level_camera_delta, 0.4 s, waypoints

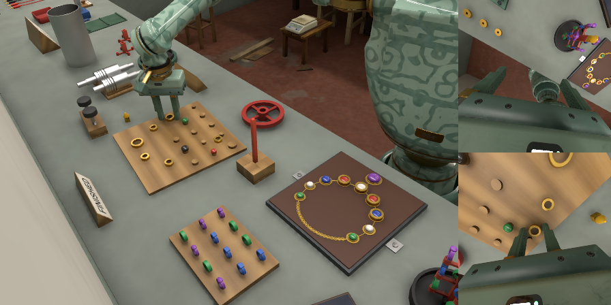R -206 566 806, 0 100 0, -99 0 11, 32. L 437 363 289, 0 100 0, -82 0 57, 110. Base. Camera 1450, -6 66 75, 100 8 0

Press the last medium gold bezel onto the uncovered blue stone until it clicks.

R500494501500500500468 L500500500 B500500500
